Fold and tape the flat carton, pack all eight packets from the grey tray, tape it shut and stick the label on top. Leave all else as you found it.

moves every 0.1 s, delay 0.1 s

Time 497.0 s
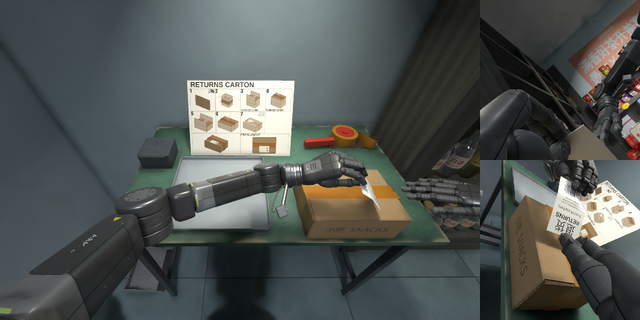C544 R627619320479597512416476549029t555604575i527643597m504654602r482645598l460623585e636561234 L572599333593538497463592513000t516453622i520444625m505443623r488450620l473444609e451592306 E503541

hold
hold
hold
hold
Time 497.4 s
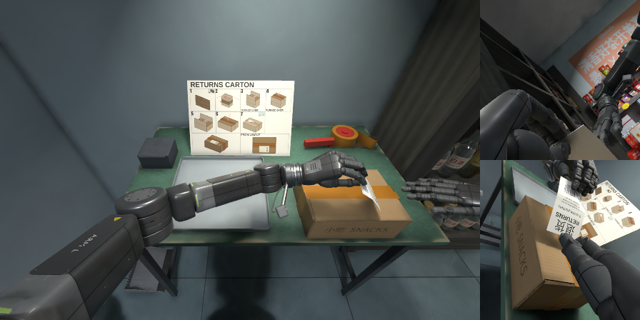C544 R627619320479597512416476549029t555604575i527643597m504654602r482645598l460623585e636561234 L572599333593537496463592513000t516453622i520444625m505443623r488450620l473444609e451592306 E503541

hold
hold
hold
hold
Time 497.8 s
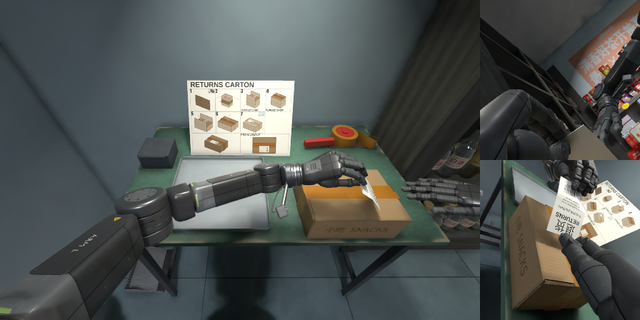C544 R627619320479597512416476549029t555604575i527643597m504654602r482645598l460623585e636561234 L572599333593537496463592513000t516453622i520444625m505443623r488450620l473444609e451592306 E503541

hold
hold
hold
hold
